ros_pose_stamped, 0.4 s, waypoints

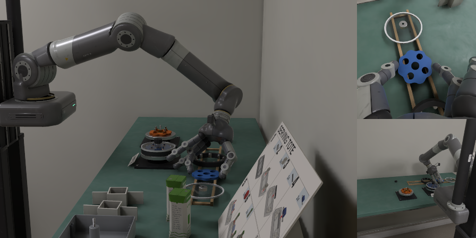R 663 -192 31, -26 -59 -77, -92 40 0, 87, tips 0 -58 176, 30 124 157, 0 52 178, -30 122 160. Base. Camera 640 -1629 519, -5 97 -22, 100 5 0
pose: {position: {x: 0.6629, y: -0.1915, z: 0.0311}, orientation: {x: 0.513, y: -0.787, z: 0.187, w: 0.287}}
gripper: {position: 0.0867}
thumb: {thumb_x: 0.0000, thumb_y: -0.0578, thumb_z: 0.1760}
index: {index_x: 0.0303, index_y: 0.1243, index_z: 0.1571}
middle: {middle_x: 0.0000, middle_y: 0.0521, middle_z: 0.1782}
ring: {ring_x: -0.0303, ring_y: 0.1218, ring_z: 0.1597}
base: {forward: 0.0000, left: 0.0000, turn_left: 0.000}

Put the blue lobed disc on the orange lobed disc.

gripper: {position: 0.0652}
thumb: {thumb_x: 0.0000, thumb_y: -0.0502, thumb_z: 0.1760}
index: {index_x: 0.0303, index_y: 0.1199, index_z: 0.1611}
middle: {middle_x: 0.0000, middle_y: 0.0397, middle_z: 0.1773}
base: {forward: -0.0006, left: 0.0000, turn_left: 0.000}
